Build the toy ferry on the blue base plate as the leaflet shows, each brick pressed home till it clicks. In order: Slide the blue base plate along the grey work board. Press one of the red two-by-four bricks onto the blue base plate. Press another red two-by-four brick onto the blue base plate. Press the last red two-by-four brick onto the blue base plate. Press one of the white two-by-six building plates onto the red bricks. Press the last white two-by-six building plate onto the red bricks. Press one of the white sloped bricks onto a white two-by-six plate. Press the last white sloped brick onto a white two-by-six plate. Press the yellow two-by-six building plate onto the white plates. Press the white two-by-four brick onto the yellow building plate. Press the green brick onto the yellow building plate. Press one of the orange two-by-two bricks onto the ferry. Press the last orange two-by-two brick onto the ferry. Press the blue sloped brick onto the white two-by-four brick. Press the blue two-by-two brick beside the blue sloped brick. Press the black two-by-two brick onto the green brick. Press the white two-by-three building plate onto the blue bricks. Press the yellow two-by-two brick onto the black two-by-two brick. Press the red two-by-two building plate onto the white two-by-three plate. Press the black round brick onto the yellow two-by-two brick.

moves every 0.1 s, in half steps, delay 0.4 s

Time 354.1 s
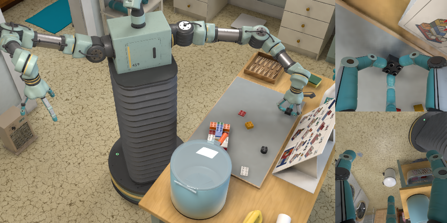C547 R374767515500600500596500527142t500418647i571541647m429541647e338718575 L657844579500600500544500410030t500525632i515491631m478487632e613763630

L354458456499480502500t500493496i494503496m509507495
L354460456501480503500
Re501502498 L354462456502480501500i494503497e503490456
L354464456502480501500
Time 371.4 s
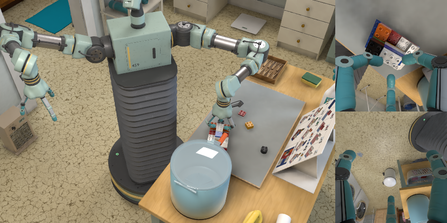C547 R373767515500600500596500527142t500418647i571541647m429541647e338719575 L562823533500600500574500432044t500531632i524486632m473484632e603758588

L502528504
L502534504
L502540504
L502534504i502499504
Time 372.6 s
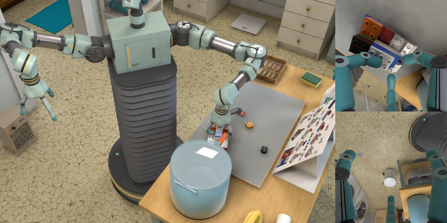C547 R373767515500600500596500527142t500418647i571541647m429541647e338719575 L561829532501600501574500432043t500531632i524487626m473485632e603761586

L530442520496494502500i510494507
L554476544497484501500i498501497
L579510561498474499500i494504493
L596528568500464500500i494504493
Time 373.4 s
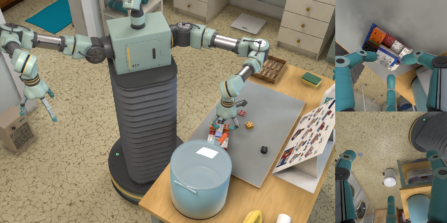C547 R373767515500600500596500527142t500418647i571541647m429541647e338719575 L568821535500600500578500438050t500532632i531482637m472484632e607757595

L594542564500462500500
L578540556500470500500
L562534545500480500500
L540524527500488500500
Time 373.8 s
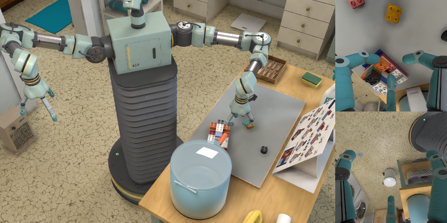C547 R374767515500600500596500527142t500418647i571541647m429541647e338719575 L589829548500600500593500462048t500532632i528484633m472484632e612761616

L520512514
hold
L501500503
hold
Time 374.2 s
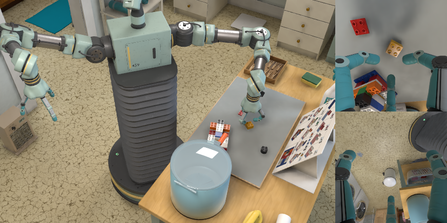C547 R374767515500600500596500527142t500418647i571541647m429541647e338719575 L602836557499600500598501479048t500532632i528484633m472484632e613762626

hold
hold
hold
hold
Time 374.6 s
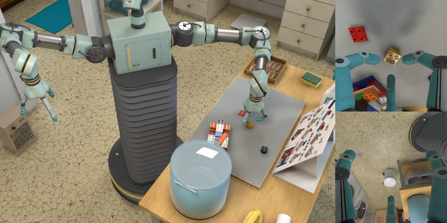C547 R374767515500600500596500527142t500418647i571541647m429541647e338719575 L603837558500600500598500480048t500532632i528484633m472484632e613763626

L498498499e500496493
Le500496493
hold
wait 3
L499512502
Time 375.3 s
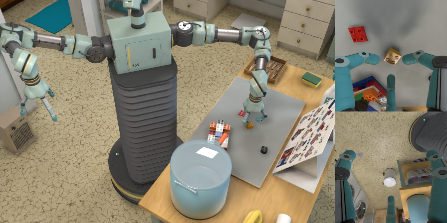C547 R374767515500600500596500527142t500418647i571541647m429541647e338719575 L603837557500600500598500480048t500532632i528484633m472484632e613762626

L498528503
L498542503
L499544502
L499534502
L499522502
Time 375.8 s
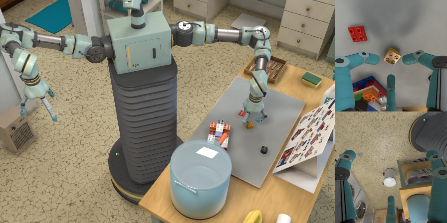C547 R374767515500600500596500527142t500418647i571541647m429541647e338719575 L603838557500600500598500480048t500532632i528484633m472484632e613763625

hold
hold
hold
hold
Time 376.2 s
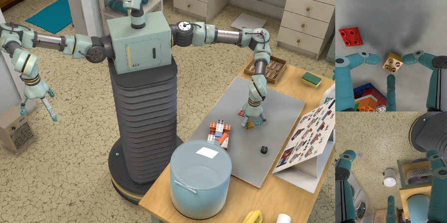C547 R374767515500600500596500527142t500418647i571541647m429541647e338719575 L603845558499600500598501480048t500532632i528484633m472484632e613765624

Lt500496500i496503500m504503500
hold
Li496503500
Li496502500m504502500
Lt500494500i495502500m504502500
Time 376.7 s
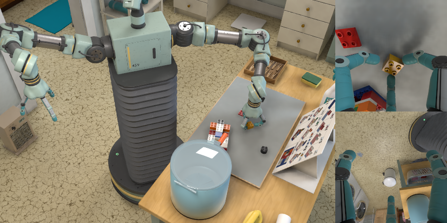C547 R374767515500600500596500527142t500418647i571541647m429541647e338719575 L603846558500600500598500480047t500531632i527484633m473484632e613765624

Li496502500m504502500
Lt500500501i496502500m500499500
Lt500502500i496503500m500501500
Li496503500
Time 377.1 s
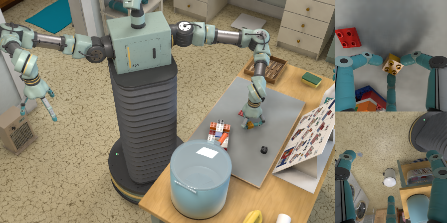C547 R374767515500600500596500527142t500418647i571541647m429541647e338719575 L603846558500600500598500480038t500528632i523487633m477487632e613765624

Li496503500
Lt500498499i499500499m502501499
Lt500495498i497501497m505503497
Li497501497
Lt500495498i495503497m506504497
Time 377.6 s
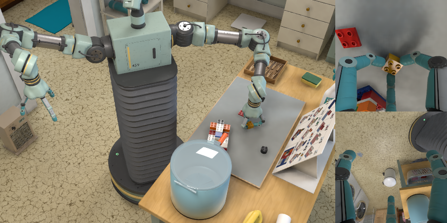C547 R374767515500600500596500527142t500418647i571541647m429541647e338719575 L603846558500600500598500480033t500528633i517490633m477487633e613765624

L499494502t500495498m506505497
L496474502499504497500
L490448500498510499500m507505496
L473418496498520499500t500494497
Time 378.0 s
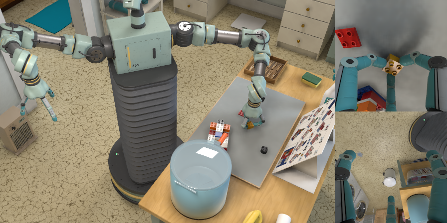C547 R374767515500600500596500527142t500418647i571541647m429541647e338719575 L603846558500600500598500480030t500526632i516491631m479487632e613765624

L452402492500530500500
L427400486500540500500i496502498
L409410481500544500500t500494497i495502498m508506495e499470458
L393428475500546500500t500493496i494503497m509507494
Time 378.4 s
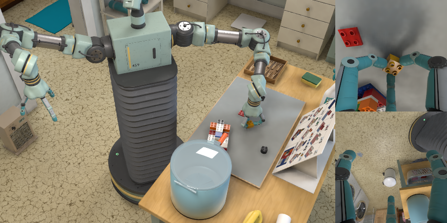C547 R374767515500600500596500527142t500418647i571541647m429541647e338719575 L602841558500600500597500477029t500526633i515492631m479487632e613763625

L384444474500546500500
L383466476500542500500
L389482478499536502500
L414502485499526502500
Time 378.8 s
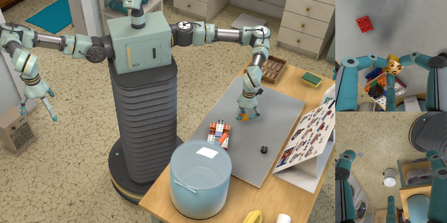C547 R374767515500600500596500527142t500418647i571541647m429541647e338719575 L592827555500600499591499459029t500526632i515492631m479487632e613760623

L439516490499516502500
L469518496499508502500i495502498m508508495
hold
hold
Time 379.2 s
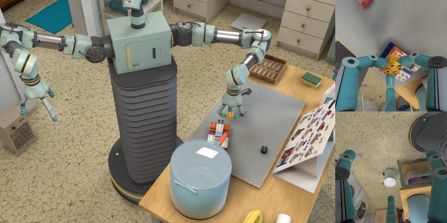C547 R374767515500600500596500527142t500418647i571541647m429541647e338719575 L571820550500600498577499436029t500526632i514492631m479486632e611757608

hold
hold
hold
L502502504494500501500
